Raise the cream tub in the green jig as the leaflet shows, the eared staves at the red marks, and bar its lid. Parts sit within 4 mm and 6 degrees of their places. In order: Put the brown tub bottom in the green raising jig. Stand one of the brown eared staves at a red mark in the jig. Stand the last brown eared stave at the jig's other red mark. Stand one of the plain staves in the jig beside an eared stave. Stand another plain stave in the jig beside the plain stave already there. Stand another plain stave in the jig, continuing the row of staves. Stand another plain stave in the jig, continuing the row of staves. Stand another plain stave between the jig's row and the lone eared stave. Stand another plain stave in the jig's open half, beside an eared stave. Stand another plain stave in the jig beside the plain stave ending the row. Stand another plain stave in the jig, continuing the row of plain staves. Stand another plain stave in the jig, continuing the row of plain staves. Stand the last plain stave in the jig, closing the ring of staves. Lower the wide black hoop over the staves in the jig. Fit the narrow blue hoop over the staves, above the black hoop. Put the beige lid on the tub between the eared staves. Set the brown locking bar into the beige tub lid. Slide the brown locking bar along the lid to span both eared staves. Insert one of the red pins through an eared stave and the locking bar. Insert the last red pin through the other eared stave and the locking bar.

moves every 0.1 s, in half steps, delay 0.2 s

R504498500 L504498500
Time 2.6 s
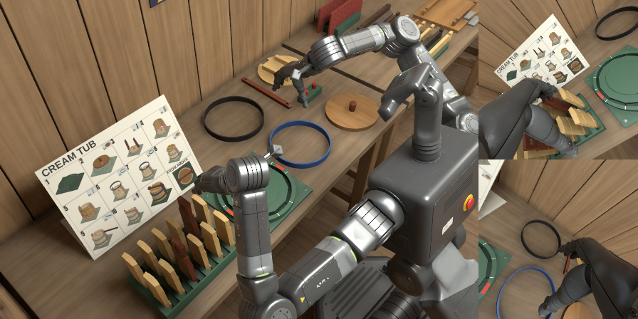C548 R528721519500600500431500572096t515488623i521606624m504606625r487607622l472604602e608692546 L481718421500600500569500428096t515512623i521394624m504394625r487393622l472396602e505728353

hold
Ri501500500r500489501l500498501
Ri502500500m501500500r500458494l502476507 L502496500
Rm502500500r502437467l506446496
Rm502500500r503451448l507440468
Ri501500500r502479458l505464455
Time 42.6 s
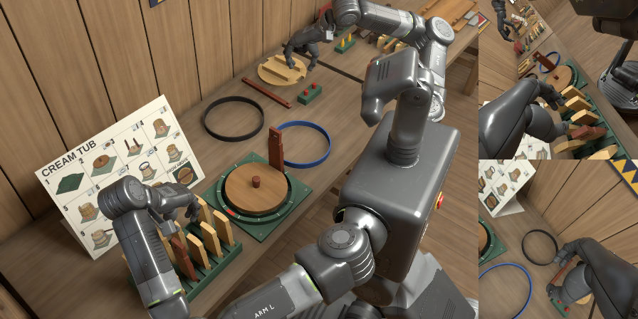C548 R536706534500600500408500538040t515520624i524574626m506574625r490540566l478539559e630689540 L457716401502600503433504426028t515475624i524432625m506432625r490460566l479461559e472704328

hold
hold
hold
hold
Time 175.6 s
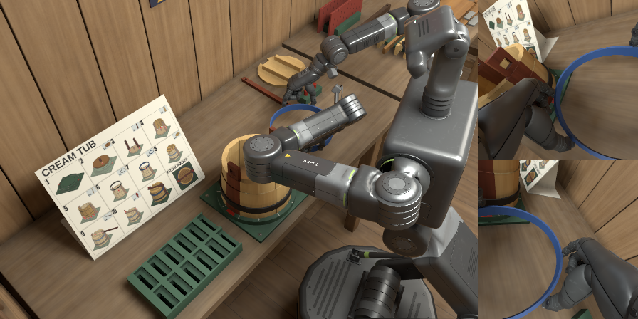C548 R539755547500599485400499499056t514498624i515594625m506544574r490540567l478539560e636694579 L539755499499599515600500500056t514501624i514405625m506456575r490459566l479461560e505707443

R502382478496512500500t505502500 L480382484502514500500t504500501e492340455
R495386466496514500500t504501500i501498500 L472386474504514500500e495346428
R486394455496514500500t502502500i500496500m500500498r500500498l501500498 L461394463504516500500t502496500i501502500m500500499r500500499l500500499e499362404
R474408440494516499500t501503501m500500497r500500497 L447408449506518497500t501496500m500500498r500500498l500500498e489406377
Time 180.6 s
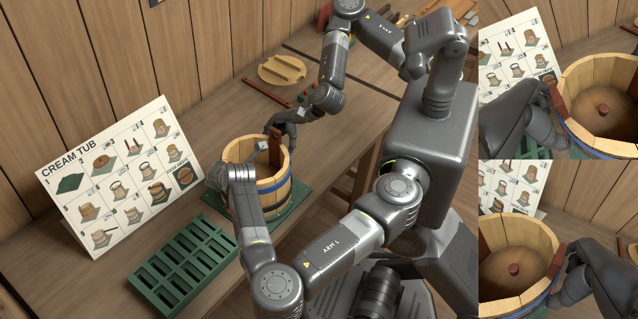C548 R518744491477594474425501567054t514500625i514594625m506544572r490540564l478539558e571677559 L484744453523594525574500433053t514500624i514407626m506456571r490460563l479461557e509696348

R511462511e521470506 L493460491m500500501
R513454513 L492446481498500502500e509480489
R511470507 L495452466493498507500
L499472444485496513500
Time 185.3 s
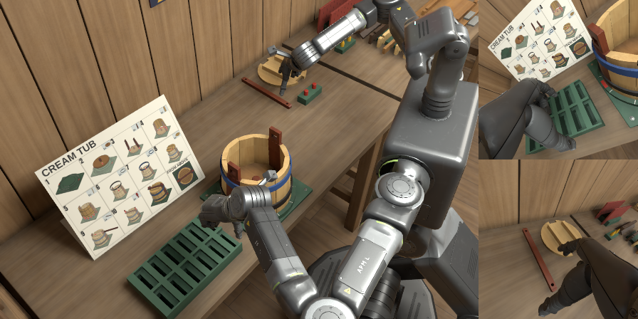C548 R526750574473596503513501599096t515488623i524606624m506606625r490540566l479539559e606682577 L478740418500600500580500440059t515504624i515403626m506456574r490460566l479461560e528694330

R509524644500550496500e471516495
R509528644499550494500
R509532640497550494500
R506544614498540496500
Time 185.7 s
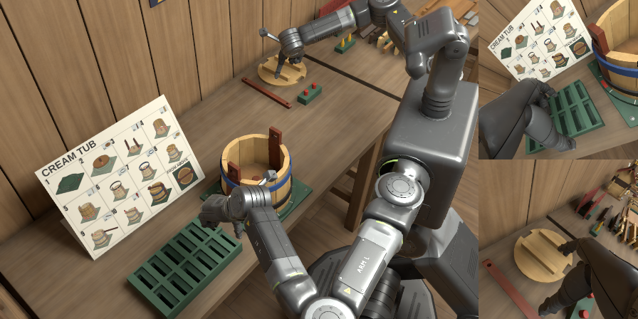C548 R529756603478597510545501589096t515488623i524606624m506606625r490540566l479539559e604685577 L478740418500600500580500440059t515504624i515403626m506456574r490460566l479461560e528694330

R503548582500530498500
R502536544502516500500
hold
hold
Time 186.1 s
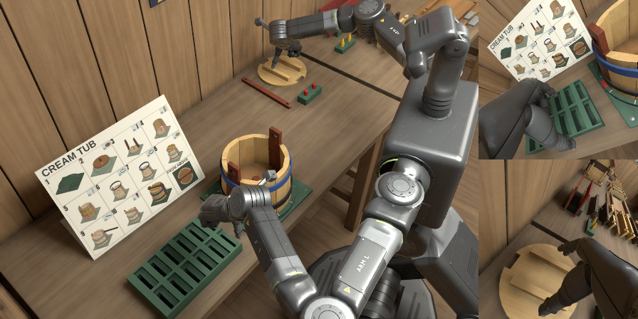C548 R530764624484598513566500575096t515488623i524606624m506606625r490540566l479539559e594692574 L478740418500600500580500440059t515504624i515403626m506456574r490460566l479461560e528693330

R500496498
R502498500500500500500
hold
R500508500
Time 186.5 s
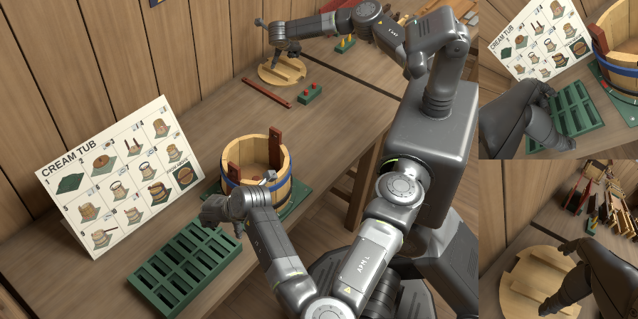C548 R530765625484598514567500574096t515488623i524606624m506606625r490540566l479539559e592694574 L478740418500600500580500440059t515504624i515403626m506456574r490460566l479461560e528693330

R498526500500498500500
R498540500
R500546500
R502534500500500500500t500510501i500495501m500495500e489512495
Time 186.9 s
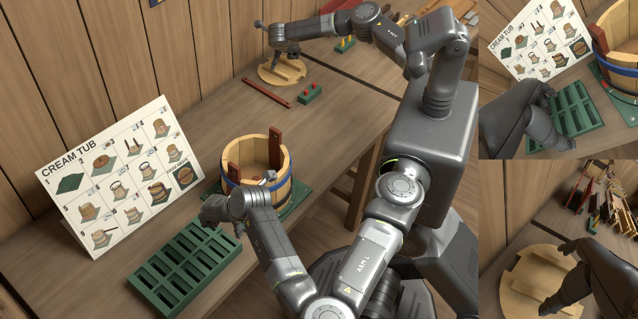C548 R530768625484598514567500575096t515488623i524606624m506606625r490540566l479539559e591695573 L478740418500600500580500440059t515504624i515403626m506456574r490460566l479461560e528693330

R502520498
Rt500508501i500495501m500495500
Rt500500501m500494500
Ri500499501
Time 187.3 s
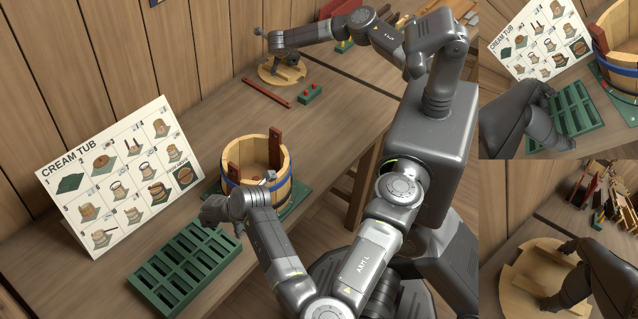C548 R530774624485598514566500575093t515494624i524602625m506603625r490540566l479539559e589698572 L478740418500600500580500440059t515504624i515403626m506456574r490460566l479461560e528694330

Rt500504501i500499501m500499501
Rt500518502i499493501m500496501r500500499l500500499
Rt501529501i499487502m500490500r500500497l500500497
Rt501535500i499483502m500484500
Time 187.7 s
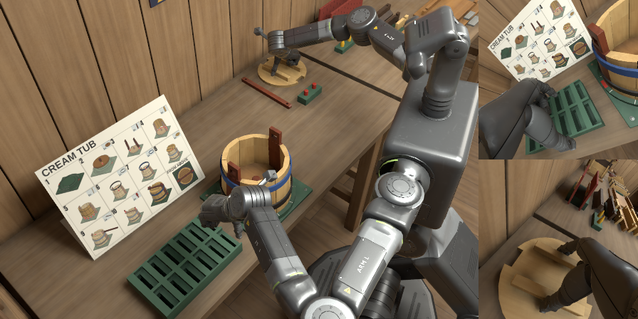C548 R530774625485598514566500575093t515493624i524602625m506600625r490540566l479539559e589698572 L478740418500600500580500440059t515504624i515403626m506456574r490460566l479461560e528694330

Rt501532500i499483503r500500497l501500497
R502486502r500500497
R502462502l501501498
R499434486500496500500m500483500r500500497l500500498
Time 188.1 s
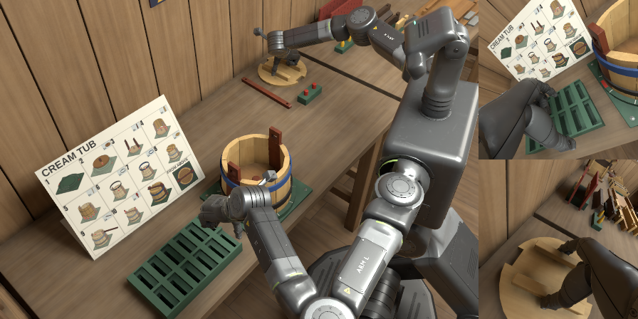C548 R530774624485598514566500575089t515497625i524601625m506601625r490540562l479539556e589698572 L478740418500600500580500440059t515504624i515403626m506456574r490460566l479461560e528694330

R494418458502488498500
R489414427502478498500r500501497l500500498
R485420405504470496500e531446509
R484428391504466496500e527450506
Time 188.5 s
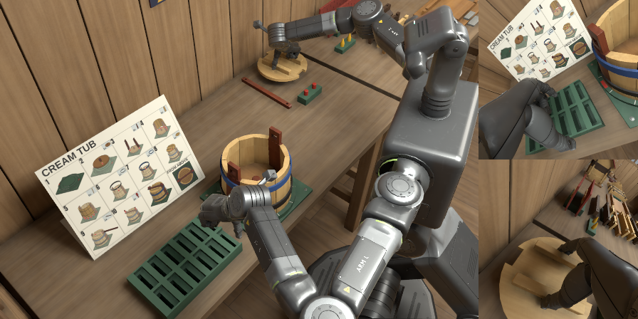C548 R529763620485598514563499578089t515497625i524601625m506601625r490540559l479539554e592693574 L478740418500600500580500440059t515504624i515403626m506456574r490460566l479461560e528694330

R483434385504466496500m499483500r499501498l500501499e514458501
R481434383502464496500e512462499
R481434383502464498500e499462492
R481436381502464498500r500502499l500501499e493464491
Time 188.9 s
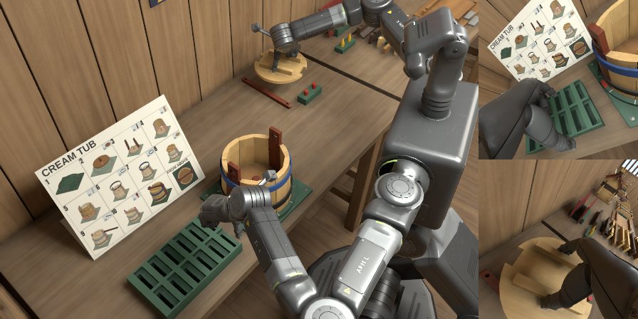C548 R526749599484598513544495589089t515497624i524601625m506600625r490542557l479540552e598684575 L478740418500600500580500440059t515504624i515403626m506456574r490460566l479461560e528694330

R481436379502464498500e487462487
R481438381504464498500e483464486
R481438381504464498500e474462480
R481440379504462498500e468460475
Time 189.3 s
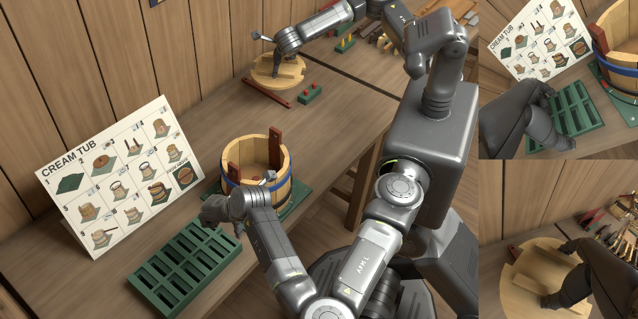C548 R522737577483598511522493597089t515497624i524601625m506600625r490543556l478542551e597677574 L478740418500600500580500440059t515504624i515403626m506456574r490460566l479461560e528694330

R481442381502462498500
R481444379502462498500
R481446379502464500500
R481450377504464500500e454460458
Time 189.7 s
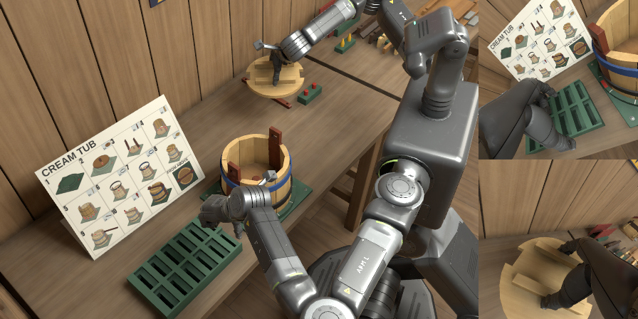C548 R518726554481598509497490599089t515497624i524601625m506600625r490543556l478542551e592669570 L478740418500600500580500440059t515504624i515403626m506456574r490460566l479461560e528694330

R481454377504462500500e454460454
R481458375504462500500e451462448
R481462375502462500500e449470444
R478466373502464502500e446472439
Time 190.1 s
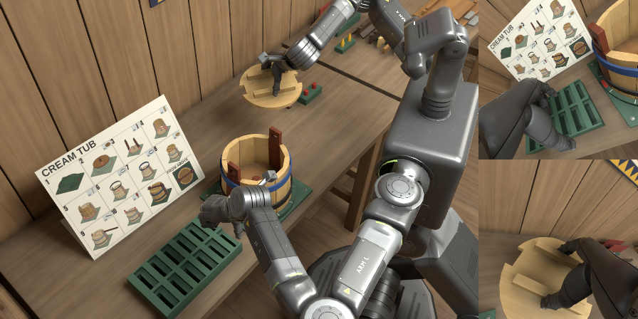C548 R514718530480598508473487595089t515497624i524601625m506600625r490543556l478542551e583662562 L478740418500600500580500440059t515504624i515403626m506456574r490460566l479461560e528694330

R478470373504464502500e446474435
R478476373504464502500e445478427
R476482374504464502500e447484425
R476490372504464502500e447490421
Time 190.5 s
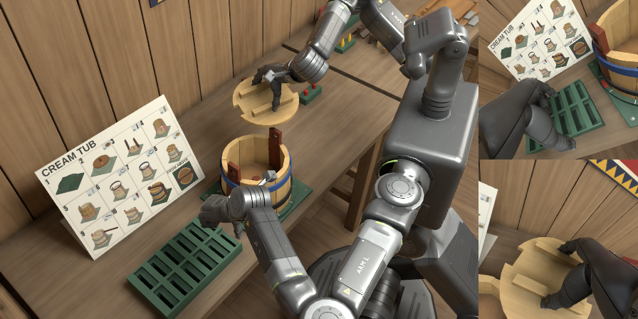C548 R509712506478597505451484586089t515497624i524601625m506600625r490543556l478542551e573657550 L478740418500600500580500440059t515504624i515403626m506456574r490460566l479461560e528694330

R476498372504466504500e448494418
R479510385504470504500e453502422
R484526409502476504500e460512437 L502498502
R491530441500484502500e472514456
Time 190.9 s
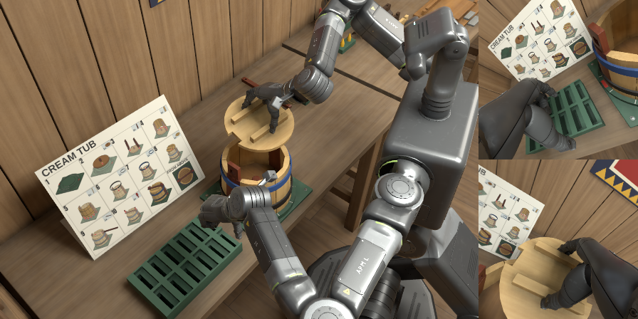C548 R504711481476597503433481572089t515497624i524601625m506600625r490543556l478542551e562654535 L478740418500600500580500440059t515504624i515403626m506456574r490460566l479461560e528694330

R496518474500492502500e486508479
hold
hold
hold
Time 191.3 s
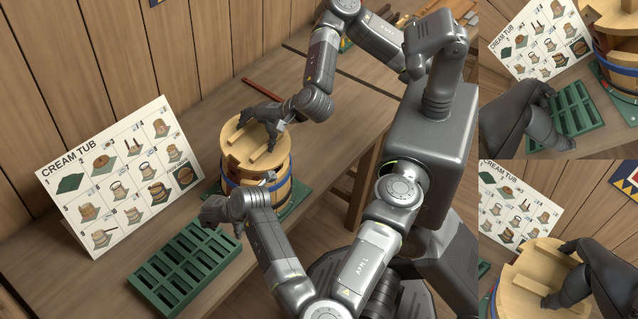C548 R502715470475597502427479565089t515497624i524601625m506600625r490543556l478542551e557656526 L478740418500600500580500440059t515504624i515403626m506456574r490460566l479461560e528694330

R506504499498498500500
R510510499
R510514501498498502500
R506512501
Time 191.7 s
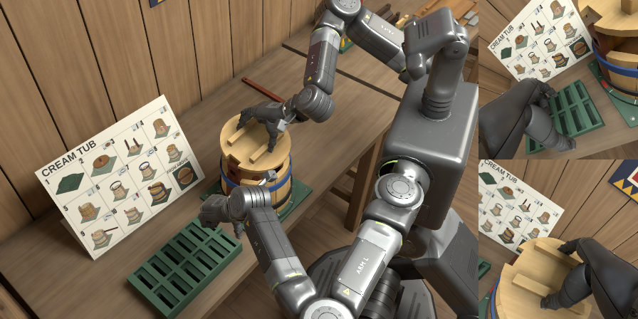C548 R502716470475597501426480565089t515497624i524601625m506600625r490543556l478542551e557656527 L478740418500600500580500440059t515504624i515403626m506456574r490460566l479461560e528694330

R502510502
hold
R500500498
R500498496
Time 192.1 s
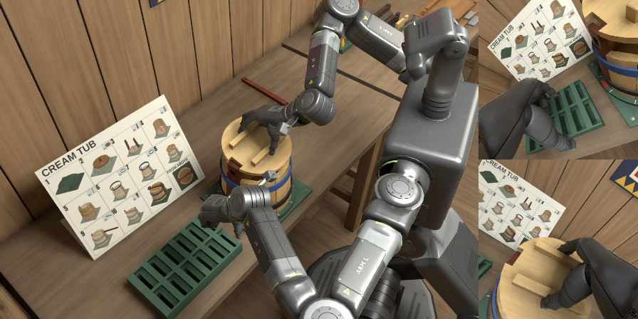C548 R503719470474596501426479564089t515497624i524601625m506600625r490543556l478542551e556658527 L478740418500600500580500440059t515504624i515403626m506456574r490460566l479461560e528694330

R500500498498500502500
R502502502494500505500
R504504504492500505500
R505502506494500505500
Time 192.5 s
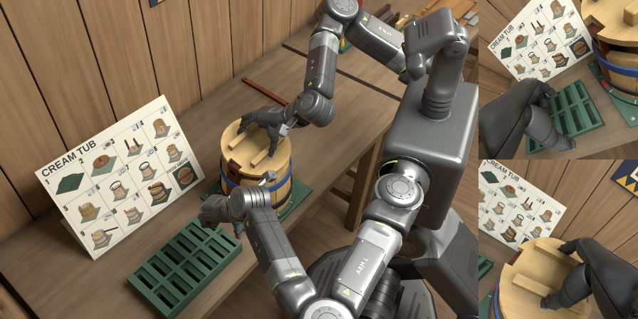C548 R502719469473596500426479564089t515497624i524601625m506600625r490543556l478542551e556658527 L478740418500600500580500440059t515504624i515403626m506456574r490460566l479461560e528694330

R501500506
R499498508
R497498506496500498500
R497498508493500493500
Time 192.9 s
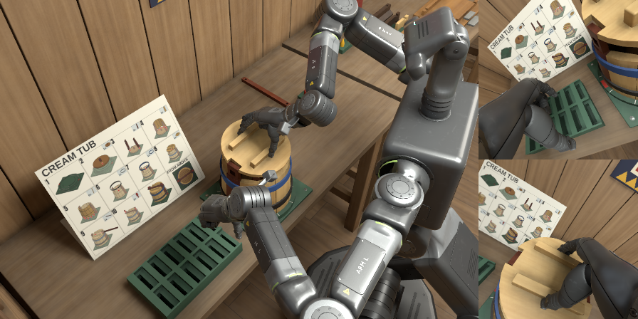C548 R502720470471596497427480565089t515497624i524601625m506600625r490543556l478542551e556660529 L478740418500600500580500440059t515504624i515403626m506456574r490460566l479461560e528694330

R495500509487500487500
R493502509482500482500
R495506509482500482500t500531500i500483502
R499508506485498485500
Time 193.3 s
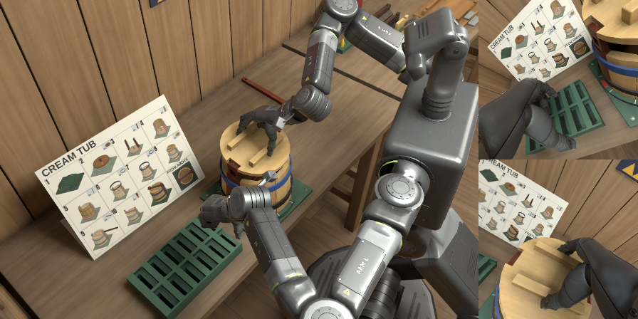C548 R501721471476597492426488566089t515497624i523601625m506600625r490543556l478542551e556661531 L478740418500600500580500440059t515504624i515403626m506456574r490460566l479461560e528694330

R502504504491500491500
hold
R502496502500500500500
hold
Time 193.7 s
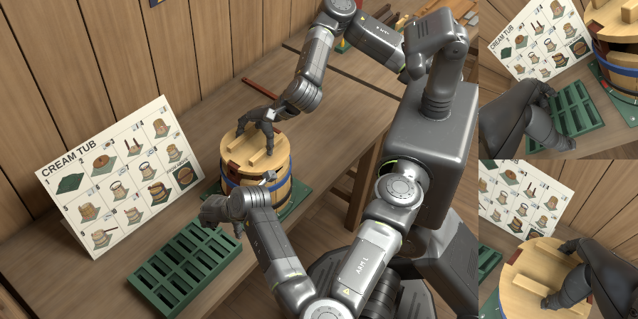C548 R501722472486598483425500567089t514496624i524600625m506600625r490543556l478542551e557665536 L478740418500600500580500440059t515504624i515403626m506456574r490460566l479461560e528694330

hold
R502514502502500498500e495500490
R502530502504500498500e491506487
R502538500506500497500
R502530500
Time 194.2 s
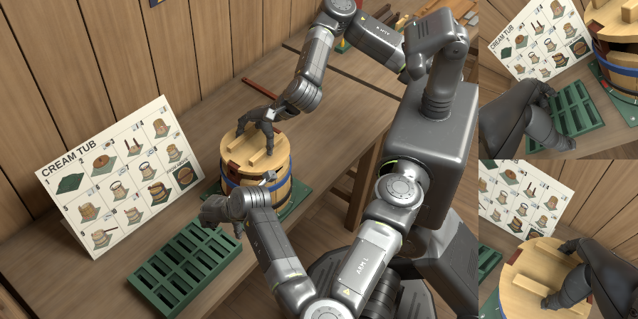C548 R501723472486598484425500566089t514496624i524600625m506600625r490543556l478542551e557665536 L478740418500600500580500440059t515504624i515403626m506456574r490460566l479461560e528694330

R502524502
R502518502500500500500
R502510502
hold
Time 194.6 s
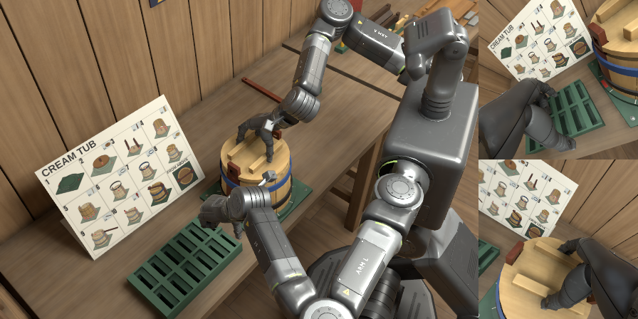C548 R501730472487598486425499567089t514496624i524600625m506600625r490543556l478542551e555667534 L478740418500600500580500440059t515504624i515403626m506456574r490460566l479461560e528694330

R502500502
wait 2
Rt501516502i500492502m500492501
Rt499500500i500499500m500499500
Rt500499500i500501500m500501500
Rt500499500i500501500m500502500
Rt500499500i500501500m500502500
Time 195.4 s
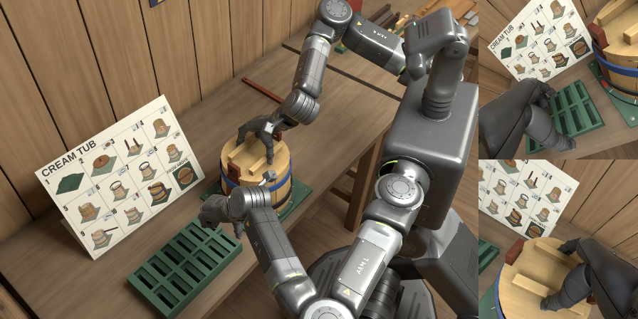C548 R501731472487598486425499567092t515494624i524601625m506601625r490543556l478542551e555668534 L478740418500600500580500440059t515504624i515403626m506456574r490460566l479461560e528694330

Ri500501500m500503500
R502500502t500494499i500503499m500506500r500498504l500499503
Rt500495499i500503499r500499503
Rm500505500r500498507l501498506
Rr500499504
Rt501500500r500500504l500500503
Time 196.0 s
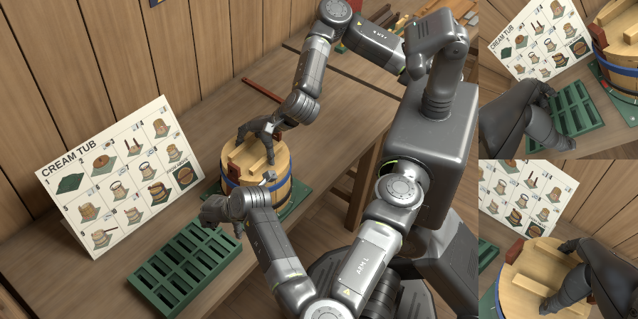C548 R501731472487598486425499567096t514488623i524605624m506607625r490542558l478541553e555668534 L478740418500600500580500440059t515504624i515403626m506456574r490460566l479461560e528694330

Rm500500501r500500502l500500502
Rr500500502
Rm500499500
Rr500499501l501500501
Rm499498499r500499501
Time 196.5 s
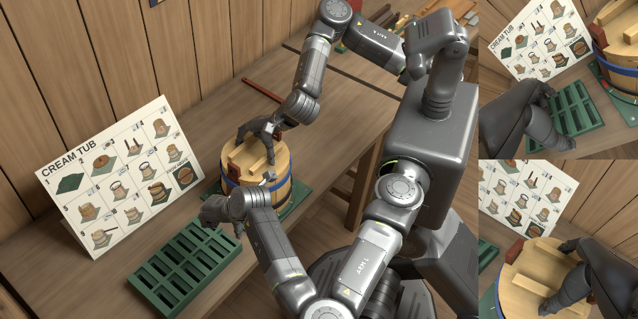C548 R501731472487598487425499567096t515488623i524606624m507608625r490541565l478539559e555668534 L478740418500600500580500440059t515504624i515403626m506456574r490460566l479461560e528694330

Rm499498500
Rr500500501
Rm500498501
hold
hold
hold
Rm500497500
hold
hold
Rm500498501
hold
hold
hold
hold
hold
hold
hold
Rm500499500
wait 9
Rm499499501
hold
hold
hold
Rm500499500
hold
hold
R502486502 L505490489500498500500
R502462500 L511478467500494500500
R502452500 L519462440500490500500
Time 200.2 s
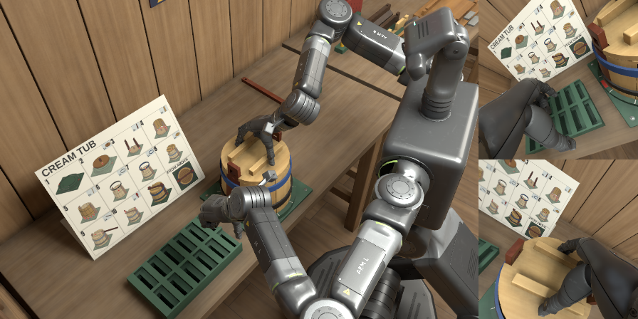C548 R501731472487598487425499567096t515488623i524606624m506606625r490540566l479539559e555668534 L478740418500600500580500440059t515504624i515403626m506456574r490460566l479461560e528694330

R502468500m500501499 L525450421500486500500
L528442409500484500500
Rm500501500 L527440405500484500500
L524446413500486500500e582516472
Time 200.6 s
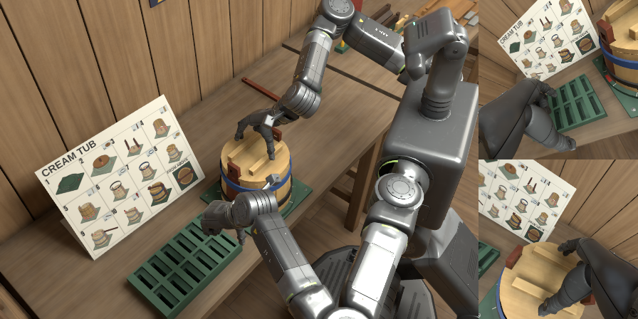C548 R501725472487598486425499567096t515488623i524606624m506606625r490540566l479539559e556665534 L481735408500600500583500444059t515504624i515403626m506456574r490460566l479461560e538694325

L520456430500488500500e561518484
L514470455498492500500
L506486479498496498500
hold
